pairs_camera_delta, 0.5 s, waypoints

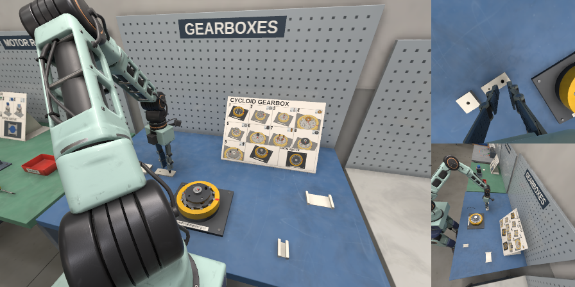R -208 87 837, 3 84 54, 83 28 -48, 24. Base. Camera 584, -3 -84 -54

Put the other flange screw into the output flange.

position x=+1 y=+25 z=+17 rotation rx=+0.1 ry=+0.0 rz=+0.0 | base forward=+0 left=+0 turn_left=+0.0
